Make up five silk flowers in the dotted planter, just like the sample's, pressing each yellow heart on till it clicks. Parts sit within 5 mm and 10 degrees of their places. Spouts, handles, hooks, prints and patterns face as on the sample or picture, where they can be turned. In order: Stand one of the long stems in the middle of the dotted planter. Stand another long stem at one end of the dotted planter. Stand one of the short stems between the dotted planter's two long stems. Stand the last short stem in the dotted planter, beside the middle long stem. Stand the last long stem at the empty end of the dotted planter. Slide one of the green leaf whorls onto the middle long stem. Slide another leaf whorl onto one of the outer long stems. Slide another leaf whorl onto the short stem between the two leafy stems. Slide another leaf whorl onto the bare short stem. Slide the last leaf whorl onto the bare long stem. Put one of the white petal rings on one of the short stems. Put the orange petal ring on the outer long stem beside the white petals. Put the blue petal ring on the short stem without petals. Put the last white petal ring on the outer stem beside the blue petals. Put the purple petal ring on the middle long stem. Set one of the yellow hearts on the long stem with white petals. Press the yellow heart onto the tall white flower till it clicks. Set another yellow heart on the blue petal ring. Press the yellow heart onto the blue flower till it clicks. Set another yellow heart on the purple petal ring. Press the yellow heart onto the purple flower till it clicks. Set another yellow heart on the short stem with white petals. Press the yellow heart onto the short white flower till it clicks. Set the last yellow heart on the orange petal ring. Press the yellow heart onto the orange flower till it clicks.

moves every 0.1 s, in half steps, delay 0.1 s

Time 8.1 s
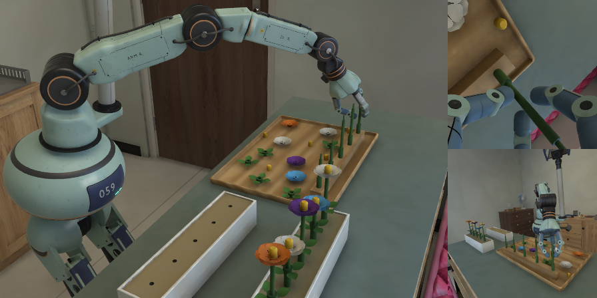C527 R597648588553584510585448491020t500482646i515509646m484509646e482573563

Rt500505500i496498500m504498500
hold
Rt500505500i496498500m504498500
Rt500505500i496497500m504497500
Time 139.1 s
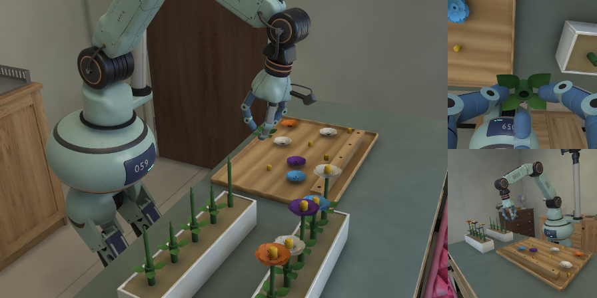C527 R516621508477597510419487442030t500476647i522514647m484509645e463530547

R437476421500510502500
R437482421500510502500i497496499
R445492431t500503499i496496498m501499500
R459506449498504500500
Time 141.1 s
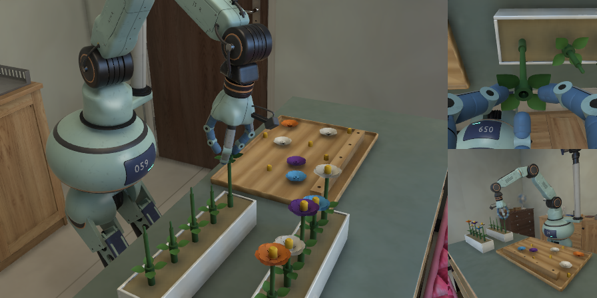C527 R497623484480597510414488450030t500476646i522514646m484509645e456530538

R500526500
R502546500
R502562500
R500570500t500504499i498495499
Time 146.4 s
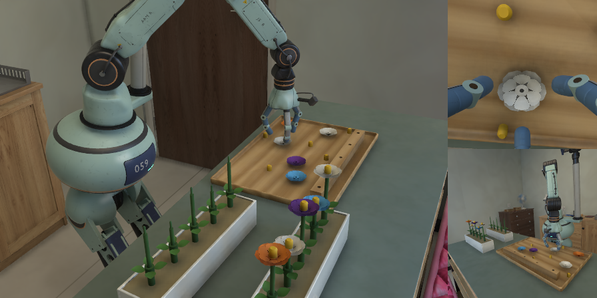C527 R539663587500600499421500439066t500459647i535521647m465520646e481537580

R500522500
R498512500
hold
hold
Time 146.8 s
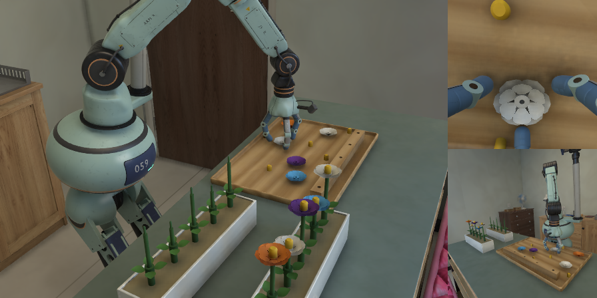C527 R539669587500600499421500439066t500459647i535521647m465520646e483540580

Rt500505500i495497500m504498500
hold
Rt500505500m504498500
Rt500505500i495497500m504498500
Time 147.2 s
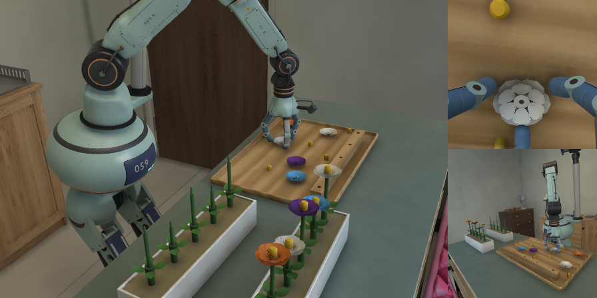C527 R539669587500600499421500439058t500463647i532518647m467519646e483540580

Rt500505500i495497500m504498500
Rt500505500i495497500m504498500
Rt500502500i499499499m504498500
Rt500503499i496497498m503498499
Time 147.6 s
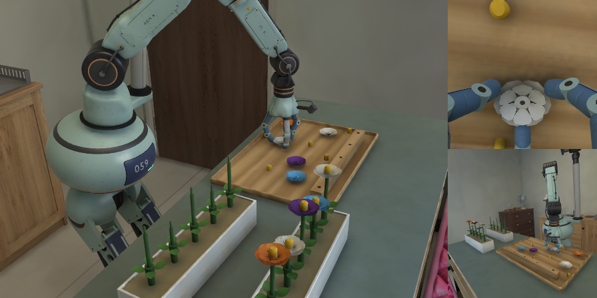C527 R539669587500600499421500439050t500468647i528516647m470517647e483540580

R500496500
R494474500
R484450498i496498499
R466434480
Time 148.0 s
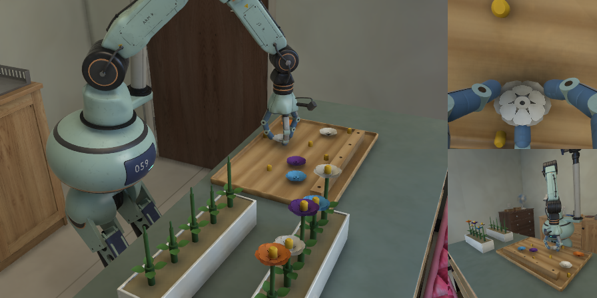C527 R538665587500600499421500439050t500468647i528516646m471517646e482538580

R451426461
R447430441502502500500
R447440427
R449448417500502502500
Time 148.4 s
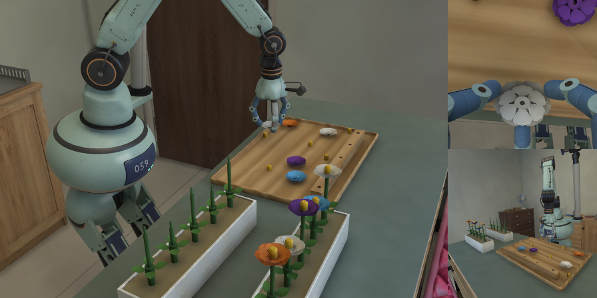C527 R528649577501600500420501440050t500468647i528516646m471517646e468526576

R451454413498504502500
R453458409
R455462407498502502500
R455464405500504502500
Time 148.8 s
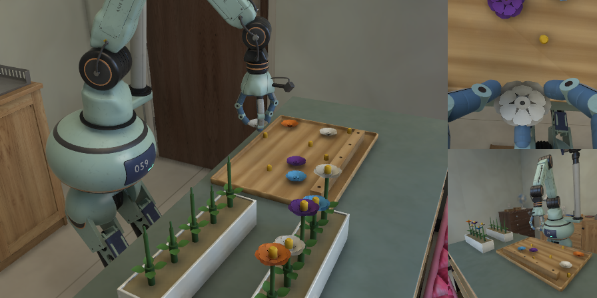C527 R517639558501600500419501441050t500468647i528516646m471517646e455519569

R455468403
R457470401498502500500
R459472403498502500500
R459474403498502502500
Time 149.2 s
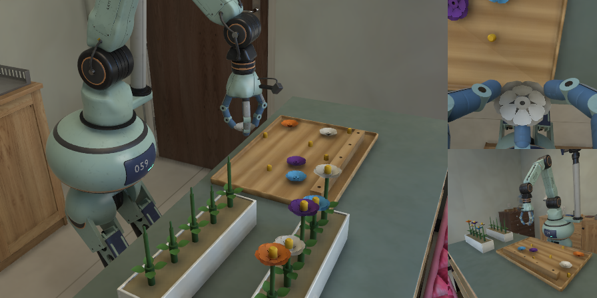C527 R508632537501600500418501443050t500468647i528516646m471517646e446515565

R459474399498504502500
R459474399
R461476401
R461478401498502500500
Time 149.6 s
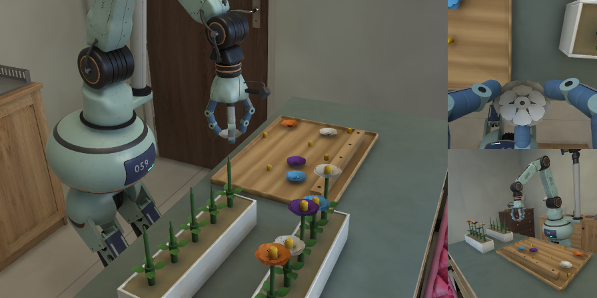C527 R499626515501600501417501445050t500468647i528516646m471517646e443515560

R461480399498504500500
R461482397
R461482399498502502500
R461482399498504502500
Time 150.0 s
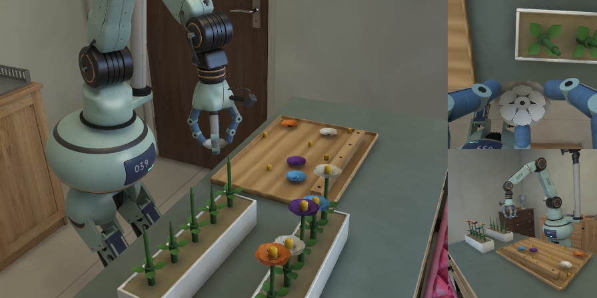C527 R490622492501600500416501447050t500468647i528516646m471517646e442517553

R461484399
R461484397
R463486396500502500500
R463488396500504500500
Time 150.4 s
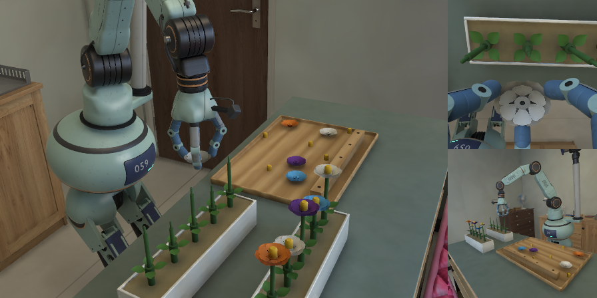C527 R482618470500600500415501448050t500468647i528516646m471517646e443522542

R463490396
R463492398498502502500
R465494404
R471502420498502500500
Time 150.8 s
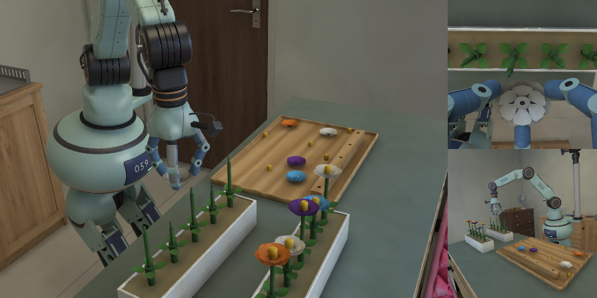C527 R474616447500600501413500450050t500468647i528516646m471517646e443531527

R479508440
R490506470
hold
R500498500
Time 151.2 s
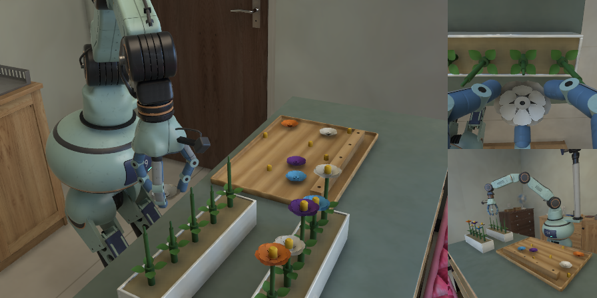C527 R470617436500600500413500451050t500468647i528516646m471517646e442539517

hold
R500500500
R502506500
R506530496
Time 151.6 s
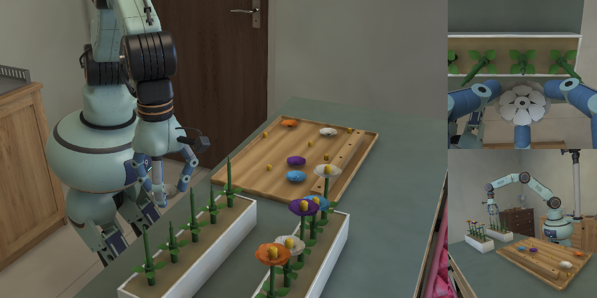C527 R470617436500600500413500451050t500468647i528516646m471517646e442539517

R510554492
R508554492502498500500
R504542498
R500520500
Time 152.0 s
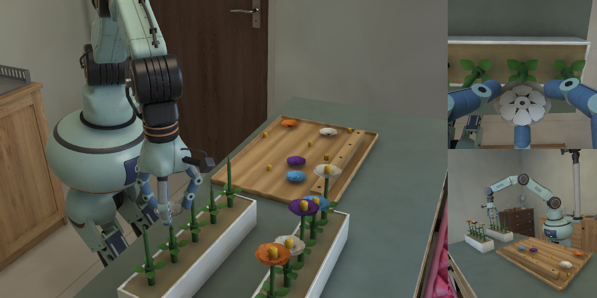C527 R471627435500600501414500450050t500468647i528516646m471517646e443542515

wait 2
R500500500
hold
R500502500
R500504500
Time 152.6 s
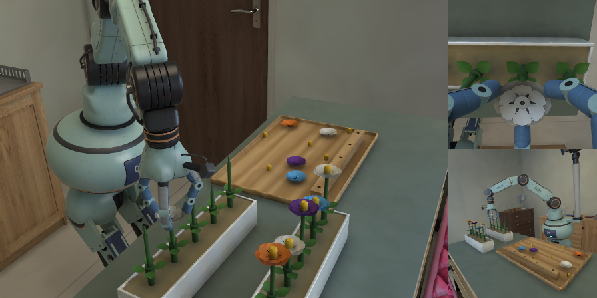C527 R471629435500600501414501450050t500468647i528516646m471517646e444543514

R500510500
R500516500
R500522500
R500522500
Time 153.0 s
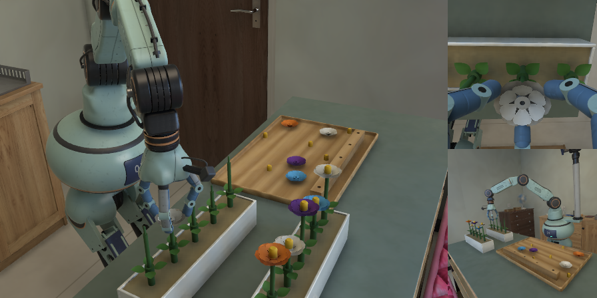C527 R471631435500600501414500450050t500468647i528516646m471517646e444544514

R500514500
hold
hold
R500502500t500502499i498498499m503499499
Rt500501500i499499500m501500500
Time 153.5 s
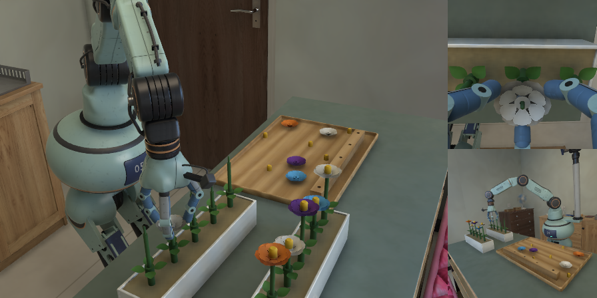C527 R471634435500600501414500450050t500468647i528516646m471517646e444544513

Rt500499500i501501500m499501500
R500496500t500497500i503502500m497502500
R500474500t500495500i504503500m495502500
R502450504t500495500i504502500m497502500
R510432524500498500500m499500500
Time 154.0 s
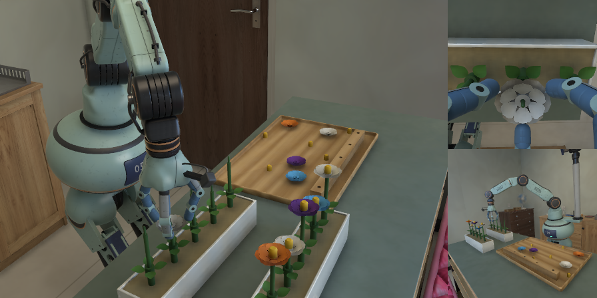C527 R471632435500600501414501450056t500465647i530518647m468519646e444544513

R521428548500494500500t500496500i504502500m498501500
R529442572500490500500
R537460588500488500500
R541476595500486500500
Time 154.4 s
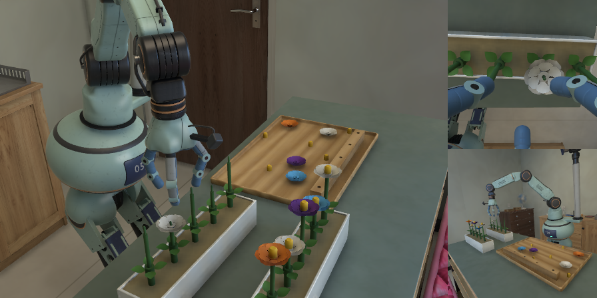C527 R475618445500600500416500446064t500460647i534520647m466520646e444534523

R541486595502484500500
R541492597502484500500
R541498597502482500500
R541502597500482500500
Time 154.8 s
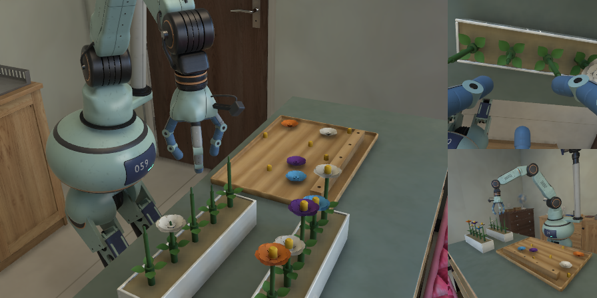C527 R484614466500600500422500437065t500459647i535521647m465520646e444524538

R541504597500482500500
R541508597502484498500
R541510597502484498500
R541512595502482500500
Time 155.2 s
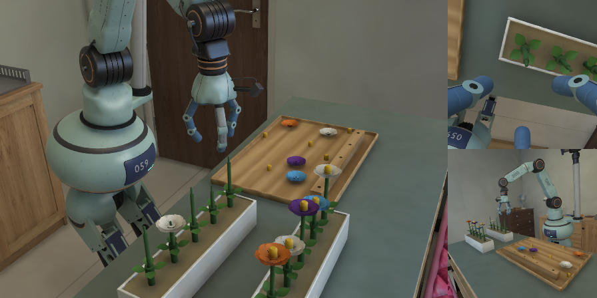C527 R493615488500600500432500427065t500459647i535521647m465520646e443518551

R541514595502482500500
R541516595502482500500
R541516595500482500500
R541518595500482498500
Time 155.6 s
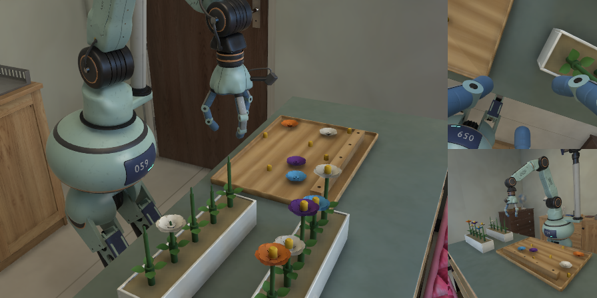C527 R502618509500600500442500418065t500459647i535521647m465520646e443515559

R539518595502484498500
R539520595502484500500
R539522593502482500500
R541524593502482500500
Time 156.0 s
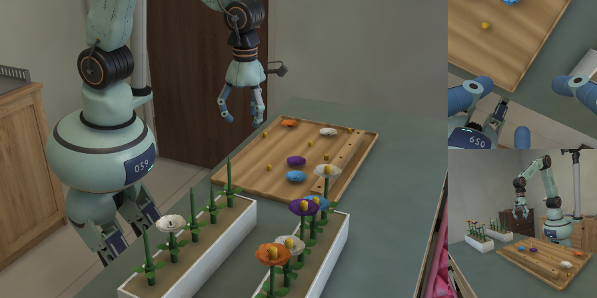C527 R511622530500600500453500412065t500459647i535521647m465520646e444515564

R541524593502484500500
R541526595502482498500
R539526593502482498500
R539528595500482500500
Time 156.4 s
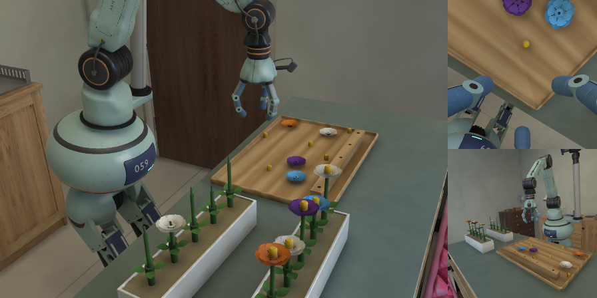C527 R519628551500600500466500406065t500459647i535521647m465520646e449516568

R539530593500484500500
R541530593502484498500
R539530593502482498500
R539532591502482500500
